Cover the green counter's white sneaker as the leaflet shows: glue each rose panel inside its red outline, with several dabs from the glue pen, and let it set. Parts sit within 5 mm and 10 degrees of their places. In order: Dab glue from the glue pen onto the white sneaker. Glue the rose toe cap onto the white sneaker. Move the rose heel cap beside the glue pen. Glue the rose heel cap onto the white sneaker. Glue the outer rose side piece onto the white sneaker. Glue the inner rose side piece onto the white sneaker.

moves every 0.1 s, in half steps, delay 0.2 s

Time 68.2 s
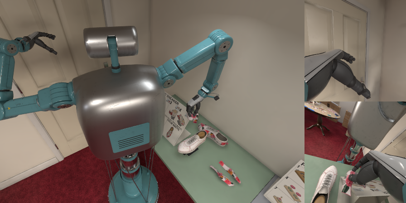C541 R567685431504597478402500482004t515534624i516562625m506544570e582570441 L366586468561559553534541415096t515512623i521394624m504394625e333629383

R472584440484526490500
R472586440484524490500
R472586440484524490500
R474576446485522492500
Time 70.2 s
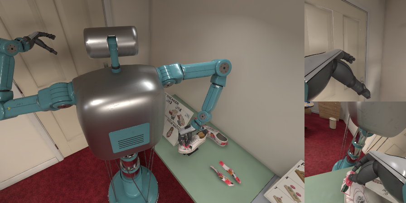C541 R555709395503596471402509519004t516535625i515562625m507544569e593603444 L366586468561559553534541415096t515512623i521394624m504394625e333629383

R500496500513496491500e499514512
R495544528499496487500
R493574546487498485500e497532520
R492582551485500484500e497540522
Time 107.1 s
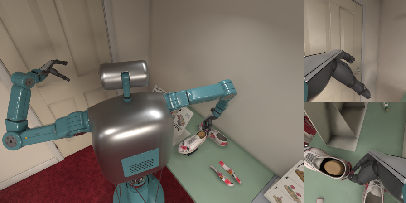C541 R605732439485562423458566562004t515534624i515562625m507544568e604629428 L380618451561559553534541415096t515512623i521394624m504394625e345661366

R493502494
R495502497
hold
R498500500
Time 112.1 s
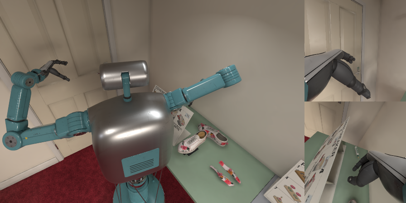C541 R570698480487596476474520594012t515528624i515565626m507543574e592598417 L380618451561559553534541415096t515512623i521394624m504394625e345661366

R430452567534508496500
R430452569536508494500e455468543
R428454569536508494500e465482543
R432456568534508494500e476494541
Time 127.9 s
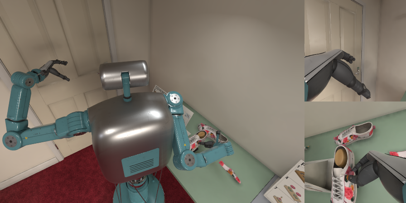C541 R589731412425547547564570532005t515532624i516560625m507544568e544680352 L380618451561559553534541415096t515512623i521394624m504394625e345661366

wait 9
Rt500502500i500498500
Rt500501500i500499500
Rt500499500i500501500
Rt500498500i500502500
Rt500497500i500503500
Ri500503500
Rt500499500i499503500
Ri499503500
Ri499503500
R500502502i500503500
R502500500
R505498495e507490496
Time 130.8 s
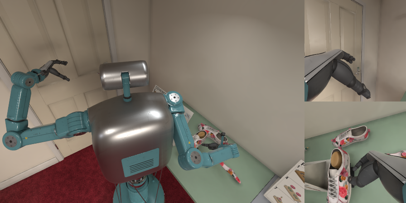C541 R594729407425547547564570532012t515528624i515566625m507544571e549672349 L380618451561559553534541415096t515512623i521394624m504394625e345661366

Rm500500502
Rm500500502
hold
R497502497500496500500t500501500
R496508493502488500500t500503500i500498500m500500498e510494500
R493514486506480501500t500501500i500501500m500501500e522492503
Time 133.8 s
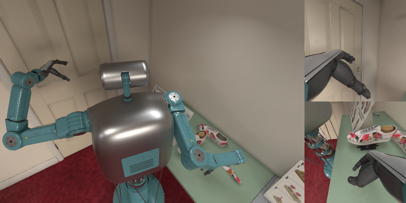C541 R584732364452576457482539590013t515528624i516566625m506544574e551666347 L380618451561559553534541415096t515512623i521394624m504394625e345661366

R564528499513472497500e566506524
R572558517508472508500
R572576528503472515500
R566578532500470516500
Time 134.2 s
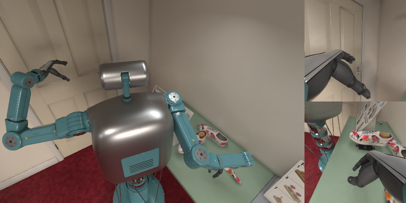C541 R596733361465585460468529590013t515527624i516566625m506544574e555666348 L380618451561559553534541415096t515512623i521394624m504394625e345661366

R560570533498468516500
R552554531496464516500
R543536527495462513500
R532516520496462509500
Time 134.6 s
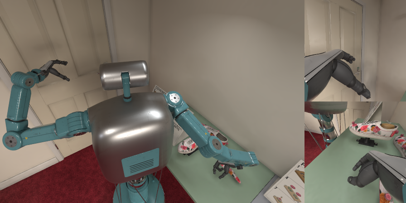C541 R609749367464581453445522581013t515527624i516566625m506544574e578674367 L380618451561559553534541415096t515512623i521394624m504394625e345661366

R523502514496462507500
R516494510497462505500
R514490512497460505500
R514490512497460505500
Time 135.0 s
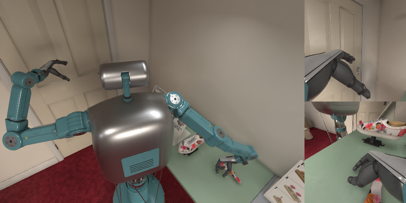C541 R616751370473577442423519561013t515527624i516566625m506544574e590677386 L380618451561559553534541415096t515512623i521394624m504394625e345661366

R514490512497462505500
R514488510496462507500
R512488509496462507500
R512490509497462505500
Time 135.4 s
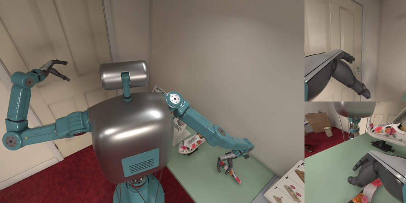C541 R620749372488575435408517536013t515527624i516566625m506544574e591676386 L380618451561559553534541415096t515512623i521394624m504394625e345661366

R513490507497462505500
R512490509498464508500e506482499
R512488509498464508500
R514488510497462505500
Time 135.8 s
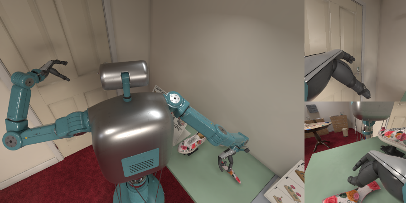C541 R623747374504573432401513508013t515527624i516566625m506544574e592674386 L380618451561559553534541415096t515512623i521394624m504394625e345661366

R513490507497462505500
R513490507498462508500
R513488507496462507500e500488492
R513488507497462505500
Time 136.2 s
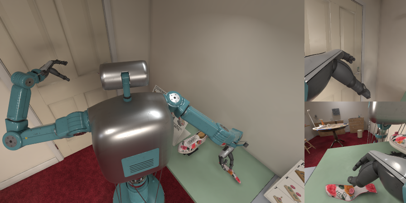C541 R627744376520572434402508480013t515527624i516566625m506544574e593670385 L380618451561559553534541415096t515512623i521394624m504394625e345661366

R513488505497462505500
R513490505498462508500
R515490508498462508500
R513494507497466505500e501490494
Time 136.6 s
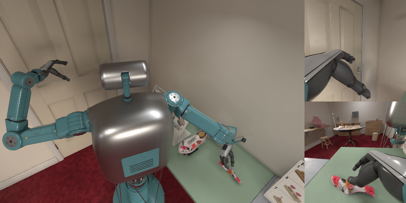C541 R630742377535572440412503453013t515527624i516566625m506544574e594667383 L380618451561559553534541415096t515512623i521394624m504394625e345661366

R511506505497470503500e496500493
R510520502499478504500
R506534499500490502500
R502532499
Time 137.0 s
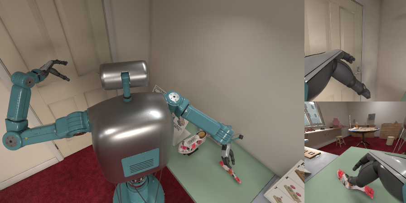C541 R633742379545573448426498433013t515527624i516566625m506544574e594664382 L380618451561559553534541415096t515512623i521394624m504394625e345661366

R500516500
hold
hold
R500514498
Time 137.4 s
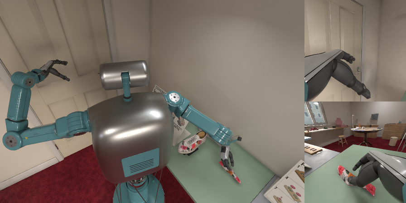C541 R634747379546573449428498431013t515527624i516566625m506544574e594668384 L380618451561559553534541415096t515512623i521394624m504394625e345661366

R500526498
R502526500
R500522500
R500518500
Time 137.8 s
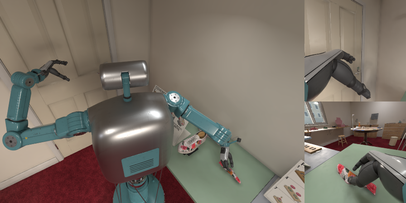C541 R634750379546573449428498431013t515527624i516566625m506544574e594670385 L380618451561559553534541415096t515512623i521394624m504394625e345661366

R500516498
hold
R500504500
hold
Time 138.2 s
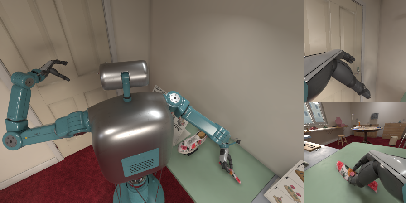C541 R634754379546573449428498431013t515527624i516566625m506544574e593673387 L380618451561559553534541415096t515512623i521394624m504394625e345661366

Rt500504500i500497500
hold
Rt500504500i500497500
Rt500499500i500497500
Ri500497500
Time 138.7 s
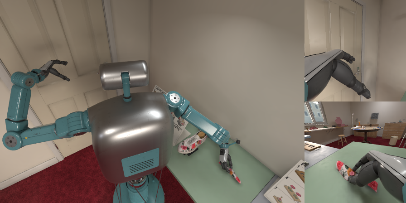C541 R634754379546573449428498431009t515530624i516564625m506544574e593673387 L380618451561559553534541415096t515512623i521394624m504394625e345661366

Ri500496500
Ri500496500
Ri500496500
Ri500495500
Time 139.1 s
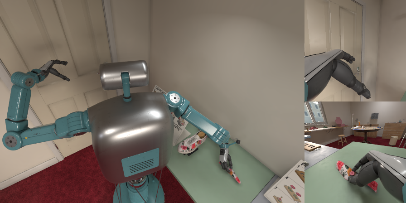C541 R634754379546573449428498431008t515529624i516561625m506544574e593673387 L380618451561559553534541415096t515512623i521394624m504394625e345661366

Ri500497500
Rt500504500i500496499m500500499
Rm500500497
Rt501505499i501495498
Rt500505499m500500497
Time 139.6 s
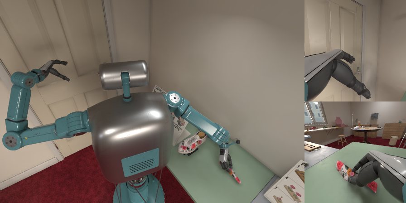C541 R634754378546573449428498431007t515529624i516559626m506544574e593673387 L380618451561559553534541415096t515512623i521394624m504394625e345661366

Rm500500497
hold
hold
R500482500
R499460504
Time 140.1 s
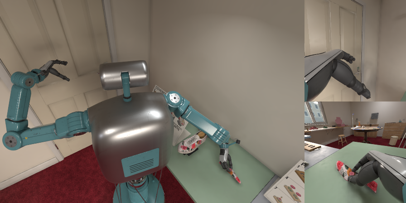C541 R634754379546573449428498431006t516530624i516558625m506544569e593673387 L380618451561559553534541415096t515512623i521394624m504394625e345661366

R493446521507504498500
R485444544512508495500
R477448569516512494500
R471454586520514493500
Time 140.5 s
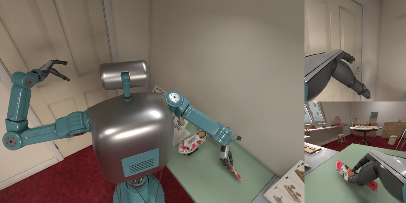C541 R633745382546574451426501432006t515530624i516558625m506544569e594667384 L380618451561559553534541415096t515512623i521394624m504394625e345661366

R466456590519516488500
R460456587514520485500e500516510
R456460578505522481500e503520521
R452464569497524477500e516502537
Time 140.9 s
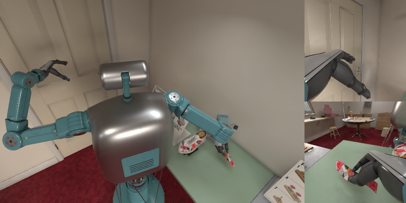C541 R626735400547576456420516442006t515530624i516558625m506544569e595664383 L380618451561559553534541415096t515512623i521394624m504394625e345661366

R453470557492526475500e526482547
R456474545485526476500e528476554
R458476539485526478500e526476556
R458476539485524478500e523476559
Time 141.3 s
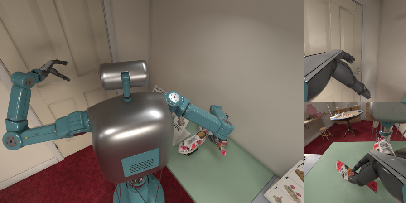C541 R616727413551566446415529456006t515530624i516558625m506544569e598664389 L380618451561559553534541415096t515512623i521394624m504394625e345661366

R458478539485524476500e518482560
R458478539485526476500e514486561
R458476539485526476500e511486558
R460476540485524476500e508486560
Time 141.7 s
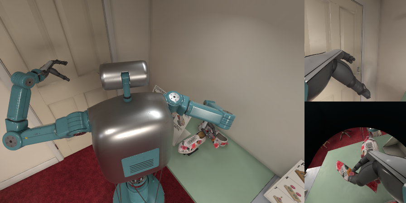C541 R607721421551550430414540467006t515530624i516558625m506544569e603659402 L380618451561559553534541415096t515512623i521394624m504394625e345661366

R460480538485524476500e505490557
R460482536485526476500e502494552
R461486532487526476500e499496545
R464492528489524477500
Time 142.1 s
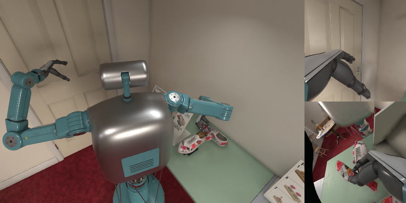C541 R598716429544532416418552477006t515530624i516558625m506544569e604657415 L380618451561559553534541415096t515512623i521394624m504394625e345661366

R465500525490524475500
R466504521490526473500
R469510517492526473500
R472516514492524473500
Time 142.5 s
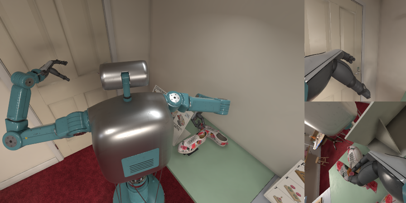C541 R589714435531516406427567487006t515530624i516558625m506544569e604655426 L380618451561559553534541415096t515512623i521394624m504394625e345661366

R473522510492524473500
R474528506494524474500
R475532502496524472500
R475536500496524472500
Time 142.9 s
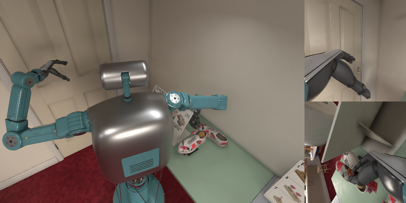C541 R583717437518506402438578494006t515530624i516558625m506544569e603654432 L380618451561559553534541415096t515512623i521394624m504394625e345661366

R476536498496524472500
R477536501496524472500
R477534501496522472500
R482534500495520476500
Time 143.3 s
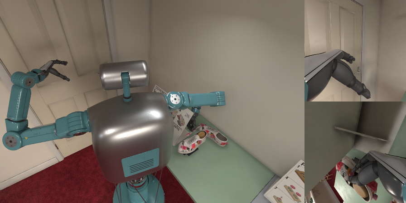C541 R577725437501500400456590500006t515530624i516558625m506544569e602653437 L380618451561559553534541415096t515512623i521394624m504394625e345661366

R490532491497514485500
R499526487500506492500
R502516490
hold
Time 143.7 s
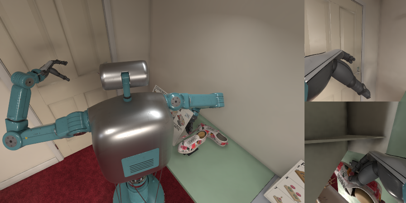C541 R573731436488498401469595502006t515530624i516558625m506544569e601656438 L380618451561559553534541415096t515512623i521394624m504394625e345661366

hold
hold
R505500495496502499500
R507502487492502500500
R508502485
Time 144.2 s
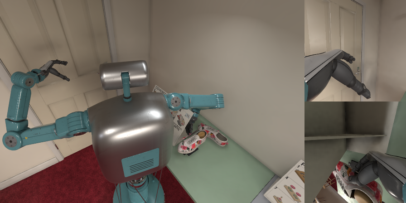C541 R574733435488498401470595502006t515530624i516558625m506544569e601658437 L380618451561559553534541415096t515512623i521394624m504394625e345661366

R507502487498500500500
R507502489
R504502491
R503500495
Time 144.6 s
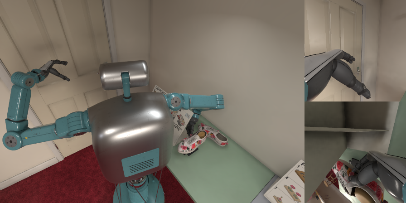C541 R575733432487494401470596498006t515530624i516558625m506544569e601658436 L380618451561559553534541415096t515512623i521394624m504394625e345661366

hold
hold
hold
hold
